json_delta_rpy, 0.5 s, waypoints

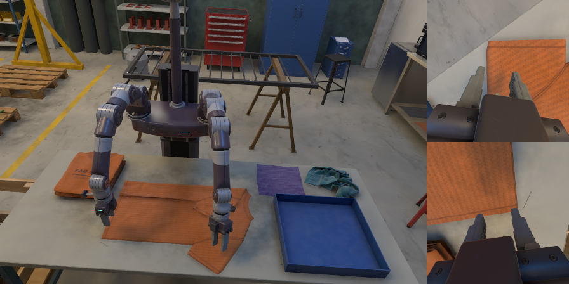R 546 -226 912, 0 0 -100, 100 0 0, 44. L 643 270 909, 39 2 -92, -65 -71 -29, 44. Base. Camera 1360 224 1952, -81 -1 -58, -4 100 5

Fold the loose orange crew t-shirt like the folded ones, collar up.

{"right": {"position": {"x": 15.4, "y": -6.6, "z": -19.2}, "rotation": {"roll": 0.0, "pitch": -0.2, "yaw": 0.0}}, "left": {"position": {"x": 31.4, "y": -12.8, "z": -19.4}, "rotation": {"roll": -12.1, "pitch": 2.5, "yaw": 31.1}}, "base": {"forward": 0.1, "left": 0.0, "turn_left": 0.0}}
